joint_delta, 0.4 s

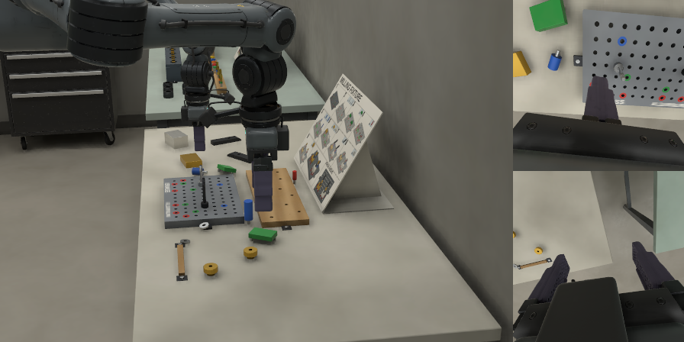R joints 75 67 -86 114 -84 -9 136, 401 -355 307, 0 0 -100, 0 -100 0, 94. L joints 41 80 -89 108 -45 -21 -72, 266 443 122, 0 0 -100, -3 -100 0, 0. Torso joints 674. Base. Camera 349 -1533 793, 3 93 -35, 100 -4 -2

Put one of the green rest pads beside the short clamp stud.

L514447519342449628513540 B500500500
